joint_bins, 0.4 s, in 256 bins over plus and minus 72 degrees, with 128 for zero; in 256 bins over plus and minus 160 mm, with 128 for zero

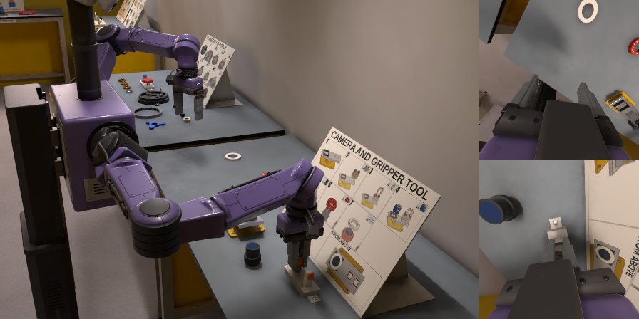R joints 135 97 47 107 -57 -114 -37, 407 -498 43, 0 0 -100, 100 -7 0, 16. L joints 139 55 64 124 87 108 -126, 380 181 196, 0 0 -100, 43 -90 0, 80. Torso joints 694. Base. Camera -124 -1328 723, 38 83 -40, 91 -41 1

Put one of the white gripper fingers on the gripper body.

129 128 132 129 133 121 133 1 128 128 128 128 128 128 128 216 128 128 128 128
